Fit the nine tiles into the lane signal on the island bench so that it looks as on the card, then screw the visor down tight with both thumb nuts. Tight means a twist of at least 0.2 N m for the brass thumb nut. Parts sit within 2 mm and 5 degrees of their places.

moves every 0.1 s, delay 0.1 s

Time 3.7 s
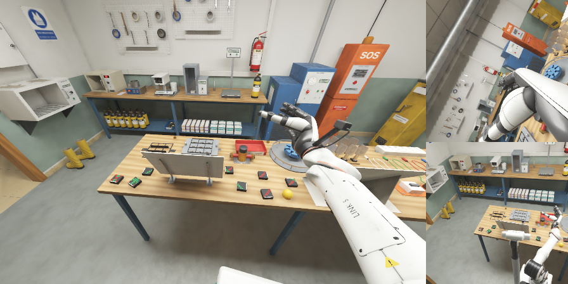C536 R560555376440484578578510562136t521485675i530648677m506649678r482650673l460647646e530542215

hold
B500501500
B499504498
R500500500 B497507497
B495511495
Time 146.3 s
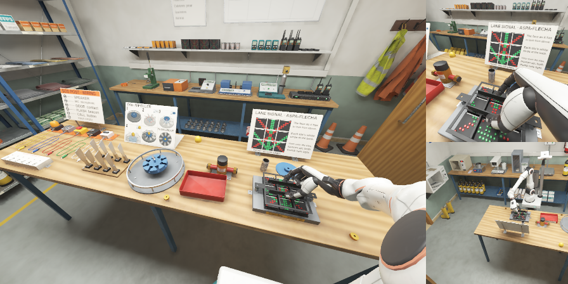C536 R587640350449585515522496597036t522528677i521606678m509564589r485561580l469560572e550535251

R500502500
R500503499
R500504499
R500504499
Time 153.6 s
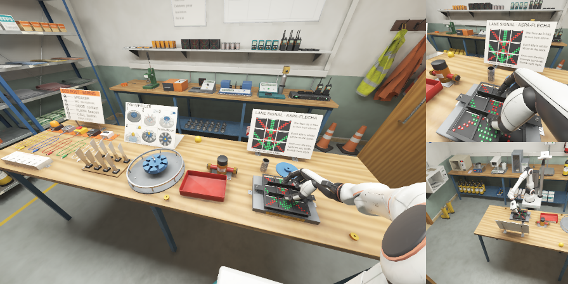C536 R587644350448584517524496597036t521528676i521606678m509564589r485561580l469560572e552535253

R499502498
R500502499
hold
hold
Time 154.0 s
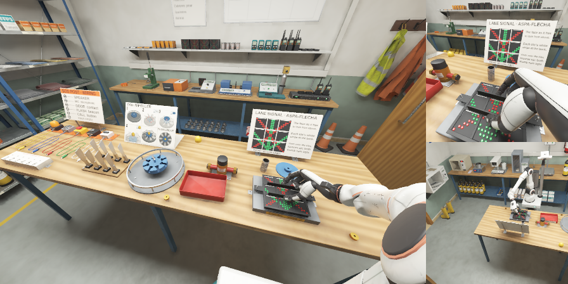C536 R587645350448584517524496597035t522528676i521607678m509564589r485561580l469560572e552535253

Rt500514498i501485498
Rt500505500i500495500
Rt500499500i500501500
Rt500499500i500501500
Rt500498500i500501500
Rt500498500i500502500
Rt500493500i500505500m500499502r500499502l500499502
Rt499491500i500507500m500499508r501496505l500500504
Rt499491500i500503500m500497511r500497509l500498505
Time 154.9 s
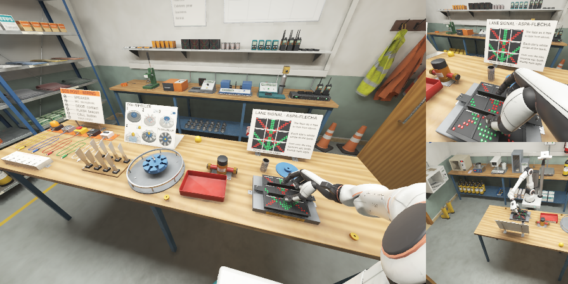C536 R587645350448584517524496597041t522525677i521611678m509564590r485560580l469559573e552535253

Rm500498510r500499506l501497508
Rt500499500m500500507r500500504
Rm500501505r500500503l501500502
R500497499r500500503l501500502
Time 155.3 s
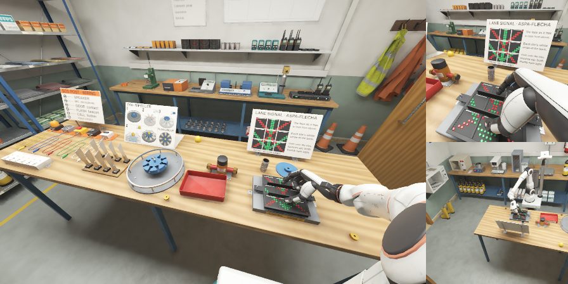C536 R587645350448584517524496597048t521518676i521615678m509561602r486558588l469556581e552535253

R500488499r500500503l501500502
R500478499t500501500r500500503l501499503
R500473500
R499475500r500500502
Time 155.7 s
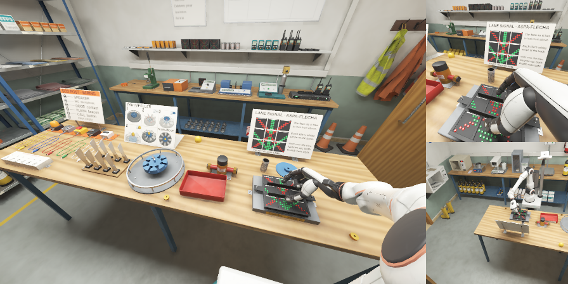C536 R587640350448584517524495597049t521518677i521614678m509562605r486557592l470556584e550535251

R499485500r500500501
hold
hold
hold
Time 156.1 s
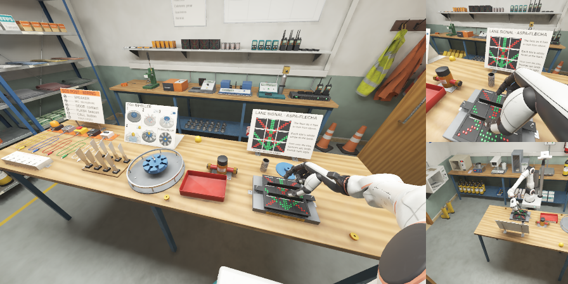C536 R587633350448584517524495597048t521519677i521614678m509562605r486557594l470556584e547535248

hold
Rt500499500i501502500m500500501
Rt500492502i503510502m499501517
R500499499t500480502i506518502m498515545
Rt500473499i508527499m498555565
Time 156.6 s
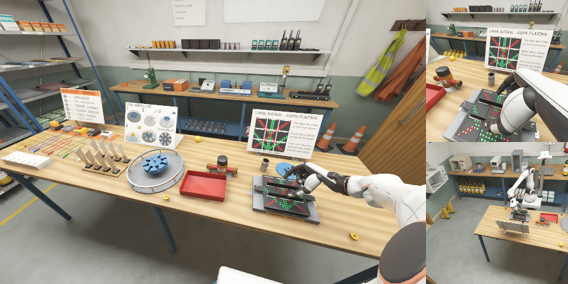C536 R587634350448584517524495597052t521516677i522618679m509561610r486557594l470556584e547535249

Rt500478497i509523497m501582551
Rt500485497m502569524
Rm502531503
Rm501511500
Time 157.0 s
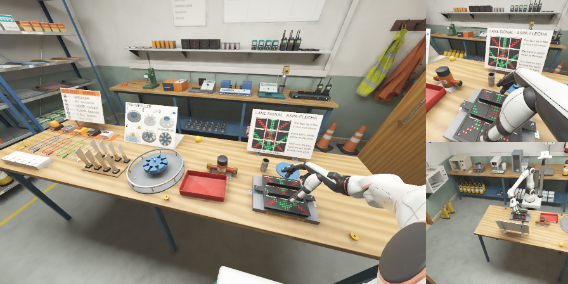C536 R587633350448584517524495597134t521487676i533648677m508639678r486557594l470556584e547535249

Rm500504500
hold
R494500500500498499500t500505502i500492501m500492500
R484500501499494499500t500511502i500486501m500488500
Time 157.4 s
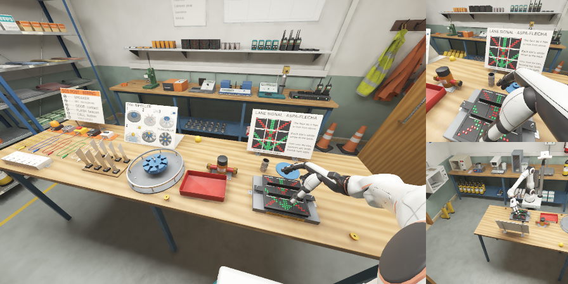C536 R587633350448584517524496597136t521484675i533648677m509649678r486557594l470556585e547535249

R471500502499489498500t500513501i501486500m500489499
R459500503500483497500t500511501i501489500m500489500
R449500503501477495500t500507500i500488500m500488500
R443500503501472494500i500487500m500488500
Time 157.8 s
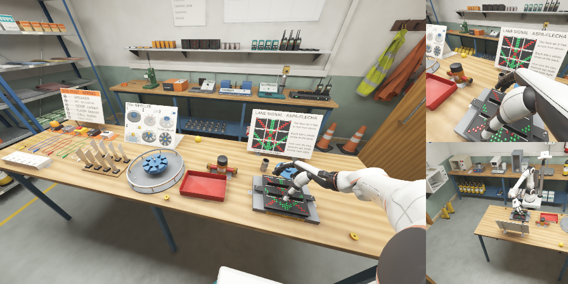C536 R575634350449586508508496600115t521497678i534632678m509635678r486557594l470556584e546535248

R440499503501469495500t500502498i500488500m500488500
R443500503502469496500t500507499i500488500m500488500
R445500503503468496500t500511500i500488500m500488500
R447500503503468496500t500511500i500488500m500488500
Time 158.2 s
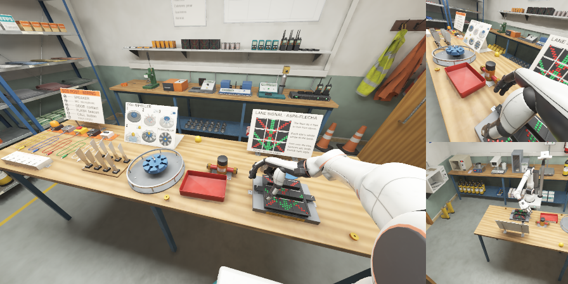C536 R551634351459590488463496593092t522504677i534616678m509619678r486557594l470556585e547535250

R449500502504469497500t500512500i500488500m500488500
R451500501505469498500t500511500i500495500m500488500
R451500501505469498500t500511500i500495500m500495500
R451500501505469498500t500511500i500498500m500496500
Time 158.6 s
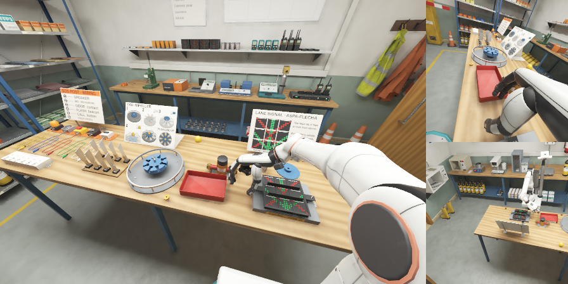C536 R529635351476594476424496564062t521518677i534601678m509603678r486557594l470556585e548535258

R452500500506469499500t500511500
R451500500506469500500t500501500i500498500m500498500
R451500500506469501500t500505499i500496499m500496499r500500498l500500498
R452500500506469502500t500504500i500501500m501500500r499500500l500499500
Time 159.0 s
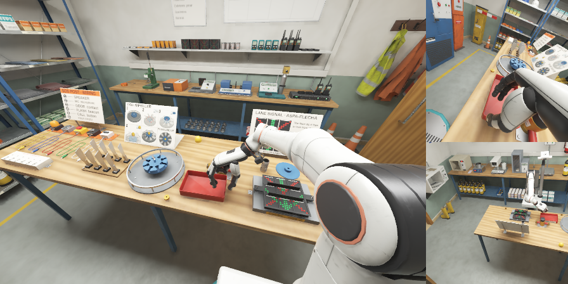C536 R508635352492597477402497521048t522530677i534599678m509599678r486557594l470556585e545538269

R452501499505469502500t500506500i500499500m500499500r500500499l500500499
R451501499505469502500t500501500i500502500m500502500r500500501l500500501
R449501499506468503500t500501500i500501500m500501500
R449501498505469504500
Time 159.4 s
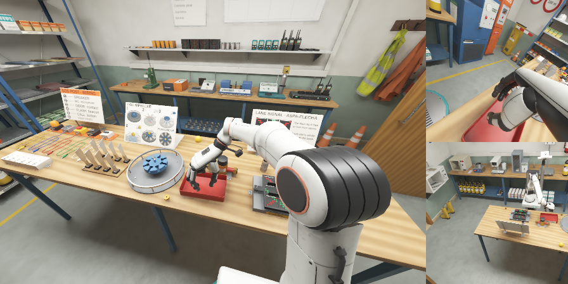C536 R487636352501599483404497473042t522534677i534598678m509598678r486557593l469555584e537542281

R447503498504470505500
R444505499504469505500
R445509499504471505500t500499500
R447514499503474505500
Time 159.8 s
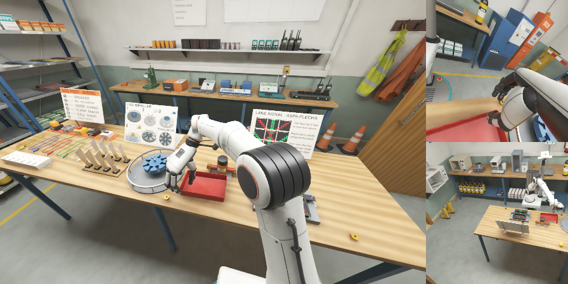C536 R464638353502600492427496431043t522534677i534599678m509599678r486557594l469555584e524551293

R458518500502480504500
R471522500501486503500
R486522499501493503500
R495518499
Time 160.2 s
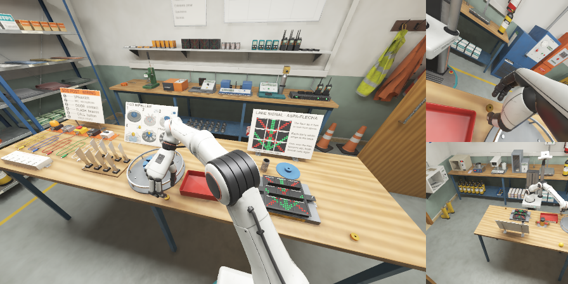C536 R445645353500600495454495412044t522533677i534599678m509599678r486557594l469555584e510564302

R500510499
hold
R501500499
R501499500
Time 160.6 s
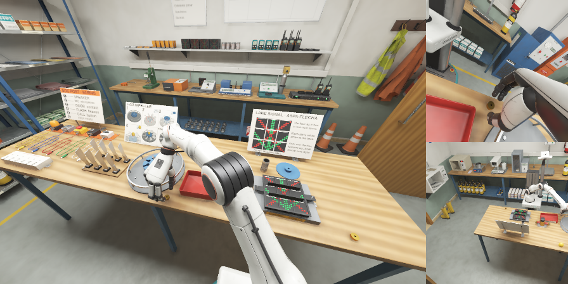C536 R443651353498600495455495411044t522533677i534599678m509599678r486557594l469555584e509566303

hold
hold
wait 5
R501498498
hold
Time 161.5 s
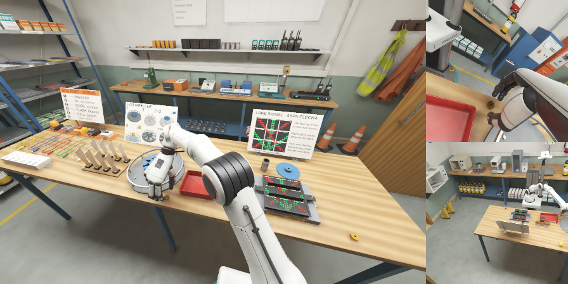C536 R443651353498600496455495411044t522533677i534599678m509599678r486557594l469555584e509565303

hold
hold
R501506497500499500500
R501512495t500503500i500498500m500498500
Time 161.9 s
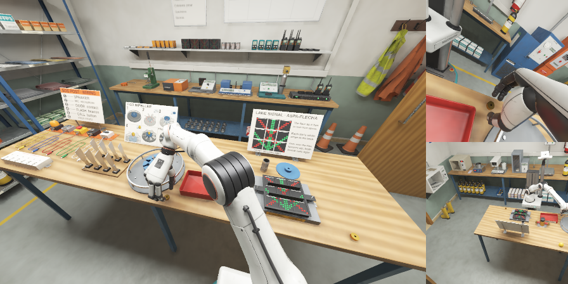C536 R443651353498600496455495411044t522533677i534599678m509599678r486557594l469555584e509565303

R501513495t500502500i500499500m500499500
R501509497t500506499i500497500m500497500r500500498l501500498
R500505498t500504500i500496500m500496500r500500501l501500500
R500502498t500508500i500491500m500491500r500500501
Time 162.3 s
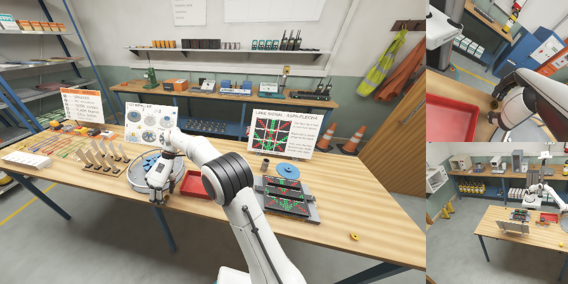C536 R443657352498600495456495410038t522537676i534597678m509597678r486557593l470555584e508566303

Rt500509500i500489500m500488500
R501500499t500510500i500490500m500490500
Rt500504499i499498499m500499499r500500499l500500499
Rt500508498i499498499m499498498r500500496l500500497
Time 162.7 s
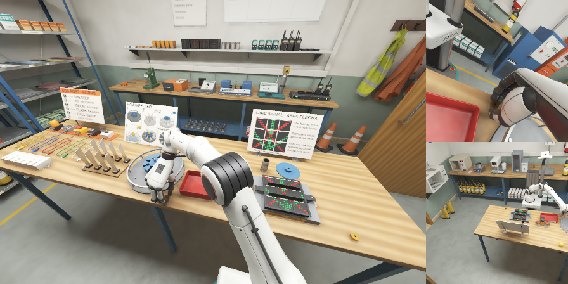C536 R443657351498600495456495410019t522546677i534586678m509586678r486557594l470555584e508566303

R501499499t501510496i499497498m499496497l501500496
Rt500506498i500497499m500497499r500500496l501501496
R501497499t500506499i499495499m500495499r500500496l501501496
R501489499t500506499r500500496
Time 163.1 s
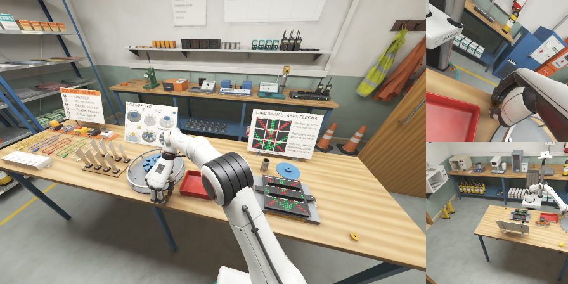C536 R443657351498600495456495410017t522548675i534586677m509587677r486557589l470556580e508566303

R503479499500501500500i499496499r500501496l501501497
R513469497500509500500t500508498r500501496l500501497
R524466494500519500500
R534470492500526500500t500509497i500496499m500495498r499501496l500501497
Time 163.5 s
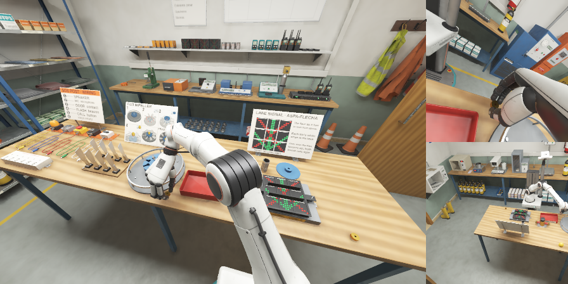C536 R447648351497600496448495415017t522547676i533585677m508586677r486558584l470558576e512561300

R540476490500530500500t500511497i500495499l500501497
R542484490500532500500t500512497m500494498r500501497
R542488490500533500500i499494498m500493497r500502498l500501499
R539491490500533500500t500513496l500501499
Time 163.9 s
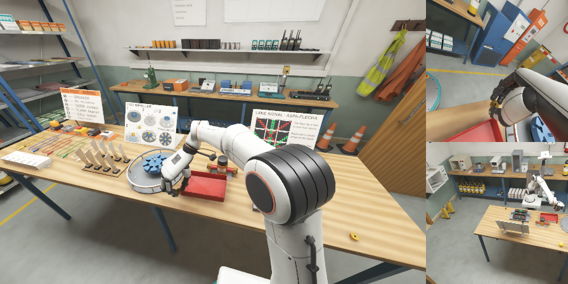C536 R463639347496600497415495448016t522548676i534585678m509586678r486558580l469559573e528545284

R538492491501532500500i499493498m500492497r499502499
R537494492501531500500
R536495493500531499500
R535494495500532499500
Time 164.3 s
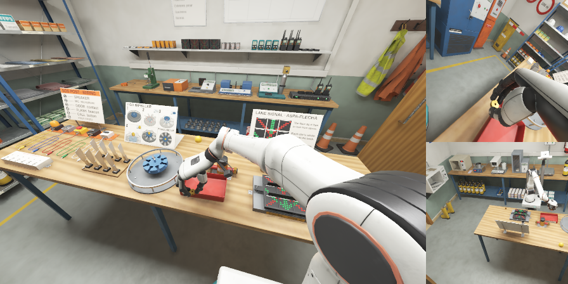C536 R480636344494600499400494496016t522548676i534584678m509586678r485560579l469560572e540536262

R534494496501532499500
R534494497501532499500
R534495499501531499500
R532495501501530498500
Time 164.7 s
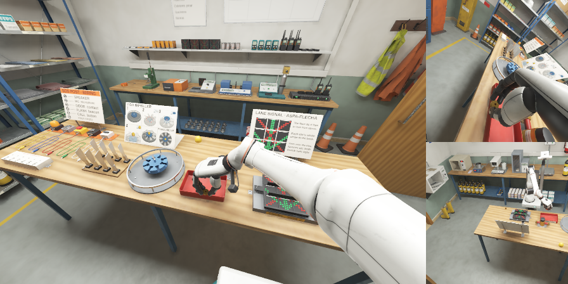C536 R495634343494600502410494544016t522548676i534584678m509586678r485560579l469560572e546535240

R531495502501529498500
R528494502501526498500
R526495503501525498500
R524496504500523498500
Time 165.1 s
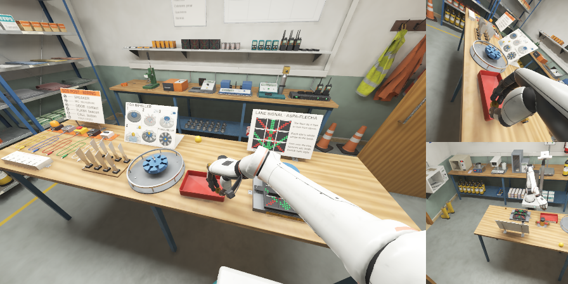C536 R508633344495600504438494578016t522548676i534584678m509586678r485560579l469560572e548538223

R523496505500520498500
R521496505501519498500
R520496505501518498500
R519496505500518497500
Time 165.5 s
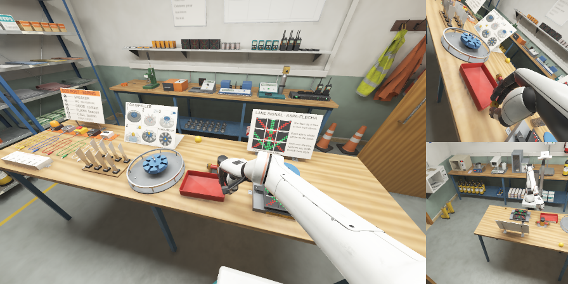C536 R517632346496600505466494594016t522548676i534584678m509586678r485560579l469560572e549540216

R520496506500518497500
R520496507500518498500
R521496508500518498500
R523496509500519498500
